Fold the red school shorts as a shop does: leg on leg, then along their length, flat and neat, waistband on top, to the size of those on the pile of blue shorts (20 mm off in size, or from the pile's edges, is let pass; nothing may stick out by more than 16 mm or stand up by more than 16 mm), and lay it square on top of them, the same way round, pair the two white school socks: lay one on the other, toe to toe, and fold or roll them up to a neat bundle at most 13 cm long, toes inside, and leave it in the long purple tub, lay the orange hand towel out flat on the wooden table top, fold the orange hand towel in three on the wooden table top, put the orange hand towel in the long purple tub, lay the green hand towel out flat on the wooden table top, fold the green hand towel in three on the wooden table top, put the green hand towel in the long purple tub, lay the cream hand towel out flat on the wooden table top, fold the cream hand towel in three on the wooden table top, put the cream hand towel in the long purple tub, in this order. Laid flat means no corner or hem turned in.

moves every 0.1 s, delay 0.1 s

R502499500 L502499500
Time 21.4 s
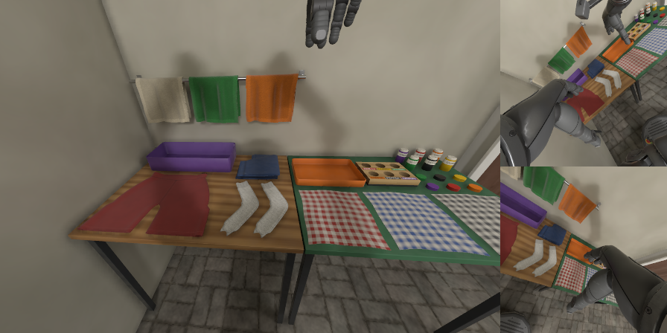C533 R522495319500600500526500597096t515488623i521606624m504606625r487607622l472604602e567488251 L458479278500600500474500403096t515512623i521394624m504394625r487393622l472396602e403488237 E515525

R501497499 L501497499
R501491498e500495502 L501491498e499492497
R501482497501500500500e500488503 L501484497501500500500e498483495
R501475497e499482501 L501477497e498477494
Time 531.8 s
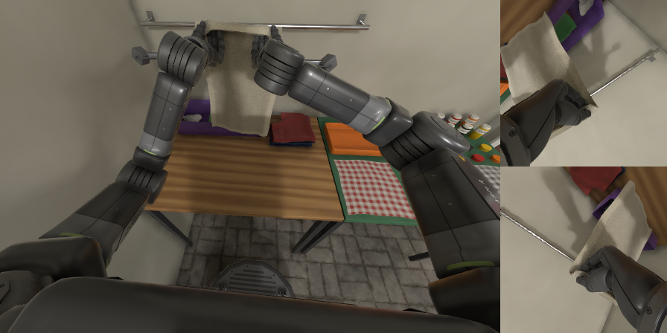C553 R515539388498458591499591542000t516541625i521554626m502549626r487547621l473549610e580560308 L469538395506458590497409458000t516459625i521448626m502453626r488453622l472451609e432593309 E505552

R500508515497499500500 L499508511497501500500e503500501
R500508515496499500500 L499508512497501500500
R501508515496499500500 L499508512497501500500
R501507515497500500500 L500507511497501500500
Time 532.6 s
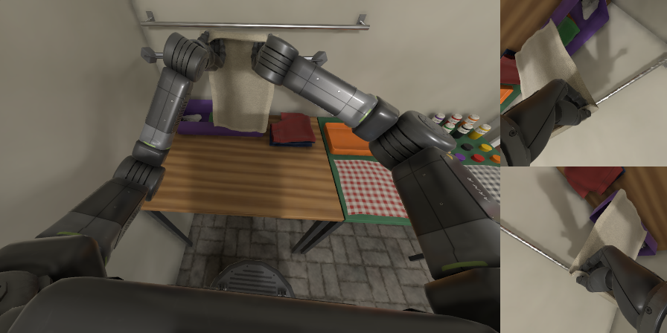C553 R515546401497465594498594535000t516541625i522554626m502549626r487547621l473549610e576560309 L468546406509465593497406465000t516459625i521448626m502453626r488453622l472451609e430591310 E505552

R501505512 L500505509498500500500
R502504511498499500500 L501504509498500500500
R502504510 L501503508498500500500
R501502509498500500500 L501503507498501500500
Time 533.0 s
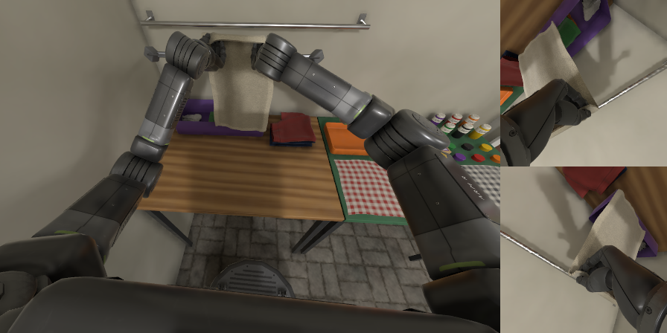C553 R515549407495469595498595531000t516541625i522554626m502549626r487547621l473549610e573559309 L468549411509468594497405469000t516459625i521448626m502453626r488453622l472451609e431588311 E505552

R501502507 L501502505498501501500
R501501506499500500500 L500502505
R501501503
hold
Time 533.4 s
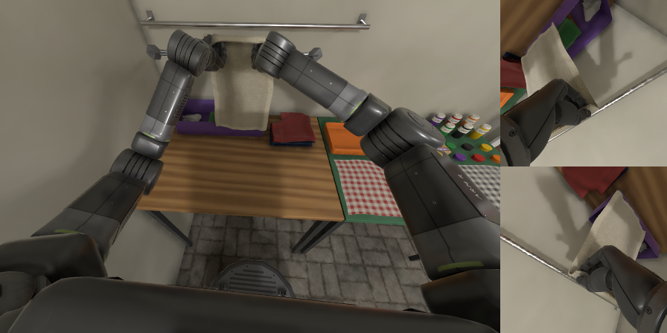C553 R515550411495470595498596530000t516541625i522554627m502549626r487547621l473549610e571559310 L468550413510470595497404471000t516459625i521448626m502453626r488453622l472451609e431587312 E505552

hold
hold
hold
L500499499
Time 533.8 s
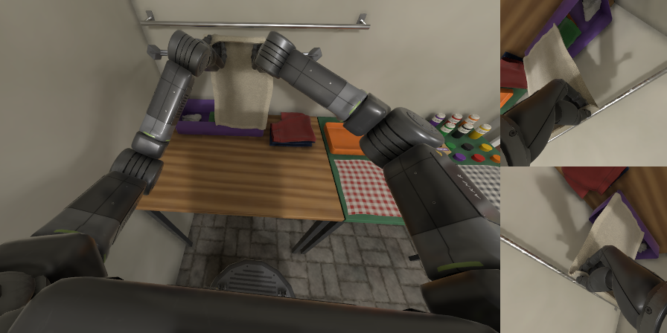C553 R515550411495470595498596530000t516541625i522554627m502549626r487547621l473549610e571559310 L468550413510470595497404471000t516459625i521448626m502453626r488453622l472451609e431587312 E505552

hold
hold
hold
hold
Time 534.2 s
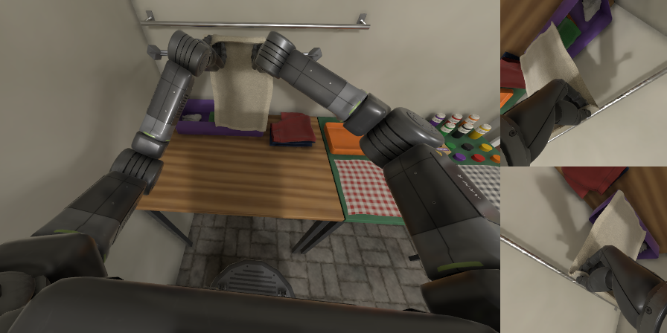C553 R515550411495470595498596530000t516541625i522554627m502549626r487547621l473549610e571559310 L468550413510470595497404471000t516459625i521448626m502453626r488453622l472451609e431587312 E505552

hold
hold
hold
hold
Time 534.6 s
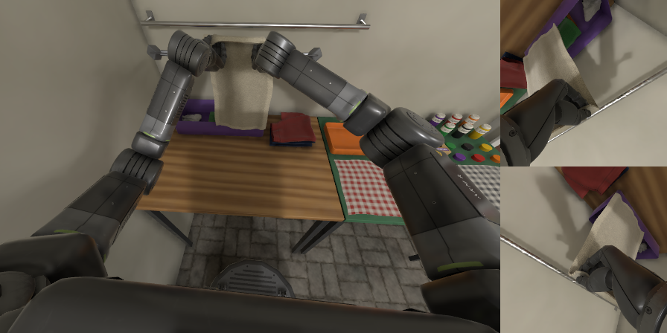C553 R515550411495470595498596530000t516541625i522554627m502549626r487547621l473549610e571559310 L468550413510470595497404471000t516459625i521448626m502453626r488453622l472451609e431587312 E505552

hold
hold
hold
hold
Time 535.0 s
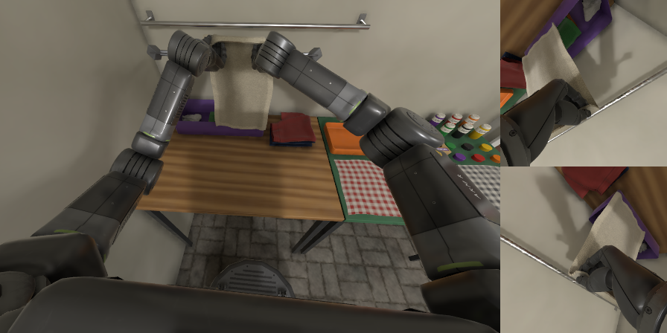C553 R515550411495470595498596530000t516541625i522554627m502549626r487547621l473549610e571559310 L468550413510470595497404471000t516459625i521448626m502453626r488453622l472451609e431587312 E505552

hold
hold
hold
hold
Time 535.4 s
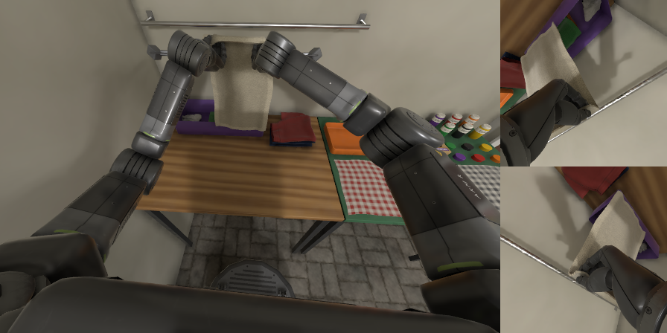C553 R515550411495470595498596530000t516541625i522554627m502549626r487547621l473549610e571559310 L468550413510470595497404471000t516459625i521448626m502453626r488453622l472451609e431587312 E505552

hold
hold
hold
hold
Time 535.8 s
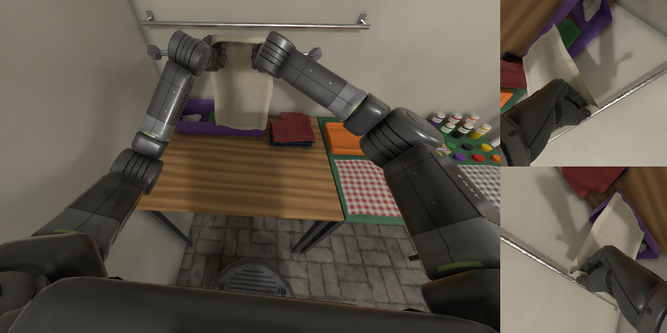C553 R515550411495470595498596530000t516541625i522554627m502549626r487547621l473549610e571559310 L468550413510470595497404471000t516459625i521448626m502453626r488453622l472451609e431587312 E505552

hold
hold
hold
hold
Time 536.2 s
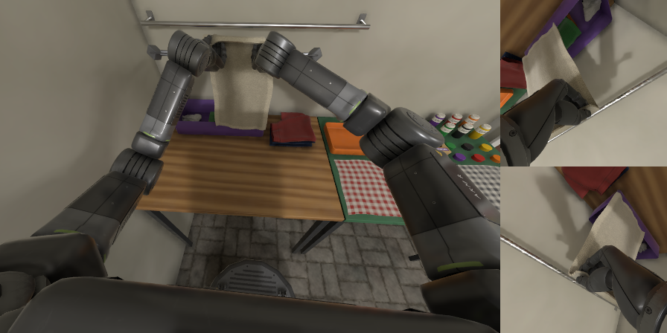C553 R515550411495470595498596530000t516541625i522554627m502549626r487547621l473549610e571559310 L468550413510470595497404471000t516459625i521448626m502453626r488453622l472451609e431587312 E505552

hold
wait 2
R501503499499500500500 L501503499499500500500
R501507500 L501507500
R501510500499500500500 L501510500499500500500
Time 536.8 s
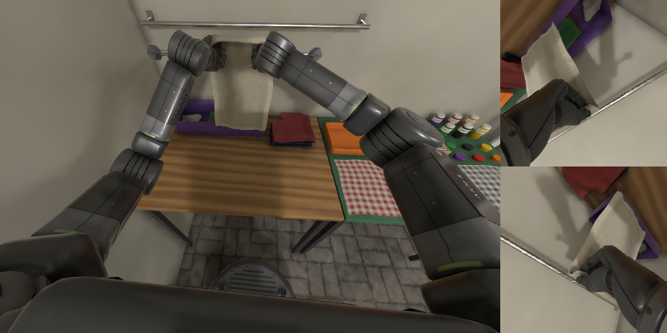C553 R515551411495471596498596529000t516541625i522554627m502549626r487547621l473549610e571560310 L468552414510471595497404471000t516459625i521448626m502453626r488453622l472451609e431588311 E505552

R501510500498500500500 L501510500499500500500
R502511500 L501511499499500500500
R502511500498500500500 L501511499499500500500
R502512500 L501512499499500500500
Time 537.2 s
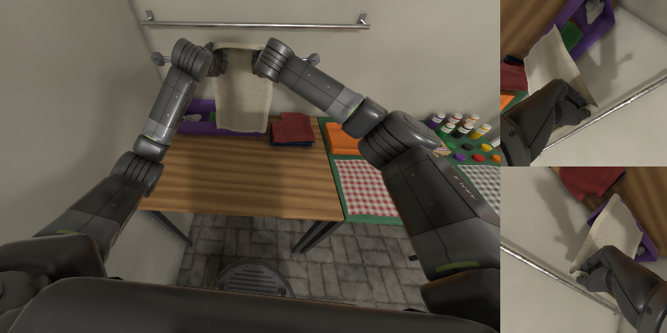C553 R515556411495473596499596527000t516541625i522554627m502549626r487547621l473549610e571561310 L468556414510472596497404473000t516459625i521448626m502453626r488453622l472451609e431589311 E505552

R501511499498500500500 L501512500498500500500
R501512499 L501513500498500500500
R501512498498500500500 L501512499498500500500
R501513498498500500500 L501513499
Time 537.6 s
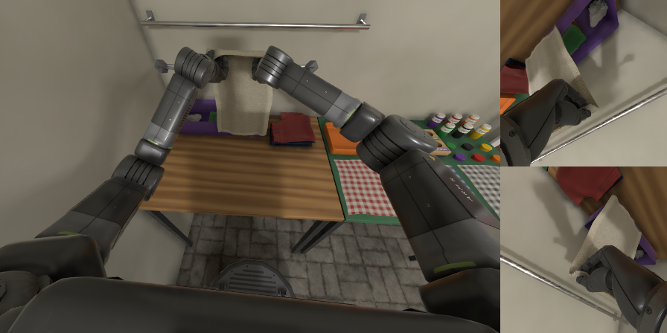C553 R516561412495475597499597525000t516541625i522554627m502549626r487547621l473549610e571563309 L469561414510474596497403475000t516459625i521448626m502453626r488453622l472451609e430591309 E505552

R501511497498500500500 L500513499498500500500e503506496
R501511495498500500500 L500513498
R500511492 L501512497498500500500
R500512488498500500500 L500512494
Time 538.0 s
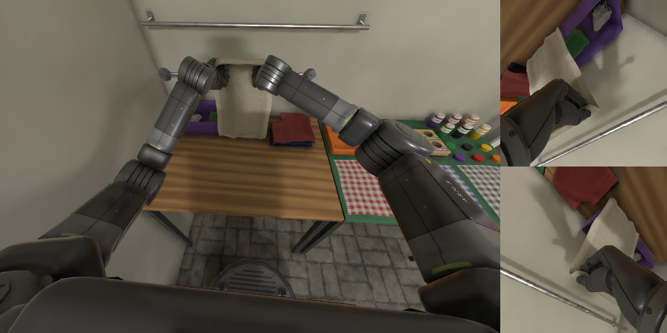C553 R516567411495478597499598522000t516541625i522554627m502549626r487547621l473549610e572565309 L469568414510477597497403477000t516459625i521448626m502453626r488453622l472451609e431594308 E505552

R499511485 L499512491498499500500
R499510483498500500500 L499512486498499501500
R499511481 L499512483498499501500
R499511481498500500500 L499511481498499500500
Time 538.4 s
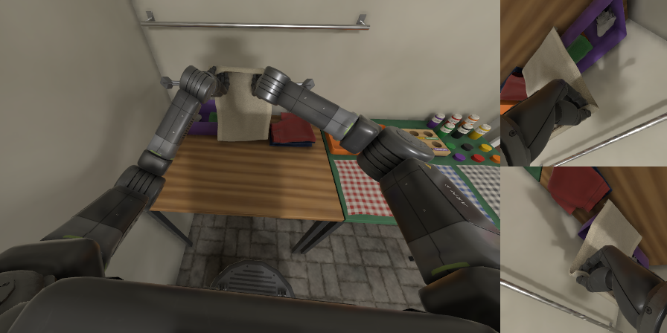C553 R515573405495481598499598519000t516541625i522554627m502549626r487547621l473549610e575570307 L468574410510480597498402480000t516459625i521448626m502453626r488453622l472451609e429599304 E505552

R499512482498500500500 L499511481498499500500
R500513483498500500500 L499512481498499500500
R499512483498500500500 L499513482498499500500
R499512483498500500500 L498513482497499500500e497511489
